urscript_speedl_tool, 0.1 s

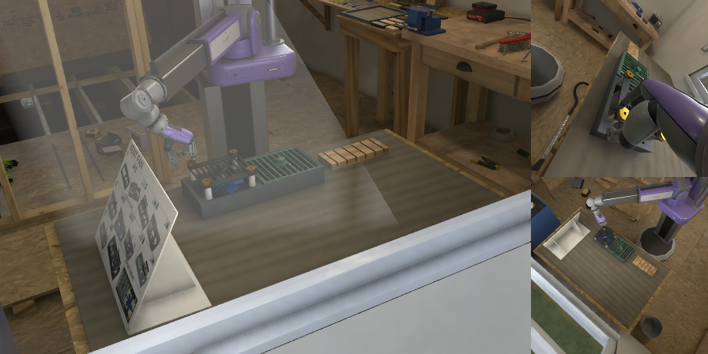R -295 747 1508, -1 100 0, 96 1 27, 19, tips 15 21 122, 16 73 123, 6 36 87, -9 31 78, -18 32 70. Base. Camera 870, -3 48 88, 100 7 0

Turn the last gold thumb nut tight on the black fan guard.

speedl(in_tool([-0.028, 0.009, 0.004, 0.00, 0.00, 0.00]), a=5)
rq_move(197)
set_thumb([0.000, 0.000, 0.000])
set_index([0.000, 0.000, 0.000])
set_middle([0.000, 0.000, 0.000])
set_ring([0.000, 0.000, 0.000])
set_little([0.000, 0.000, 0.000])
set_base([0.000, 0.000, 0.00])
